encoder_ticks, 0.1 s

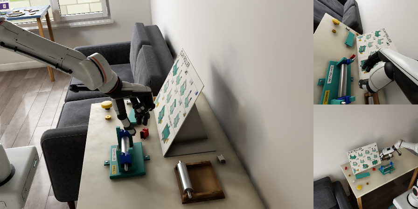R joints 15 4 111 30 61 -118, 594 -8 145, 18 -5 -98, 53 85 5, 42, tips 21 35 176, 33 98 178, 9 98 178, -14 58 93, -30 55 85. Torso joints 394. Base. Camera 596 -1030 730, 6 89 -45, 99 -11 -8
2223,2089,3314,2389,2747,700,42,21,35,176,33,98,178,9,98,178,-14,58,93,-30,55,85,394,0,0,2048

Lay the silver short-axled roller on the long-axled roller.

2234,2106,3306,2399,2678,798,42,21,35,176,34,97,178,9,98,178,-14,58,93,-30,55,85,394,0,0,2048
